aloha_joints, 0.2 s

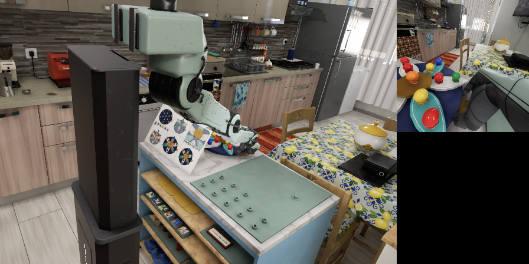R joints -22 52 16 21 -25 11, 796 376 21, -2 45 -89, 100 8 2, 31, tips 17 22 148, 19 91 150, 8 53 87, -13 49 77. Torso joints 738. Base. Camera -308 -632 812, 55 72 -43, 82 -56 11
[-0.390, 0.916, 0.276, 0.373, -0.438, 0.185, 0.26, 0.017, 0.022, 0.148, 0.019, 0.091, 0.150, 0.008, 0.053, 0.087, -0.013, 0.049, 0.077, 0.738, 0.000, 0.000, 0.000]

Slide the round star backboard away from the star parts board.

[-0.373, 0.821, 0.496, 0.323, -0.558, 0.241, 0.39, 0.020, 0.012, 0.148, 0.020, 0.100, 0.150, 0.007, 0.053, 0.089, -0.013, 0.049, 0.079, 0.737, 0.000, 0.000, 0.000]
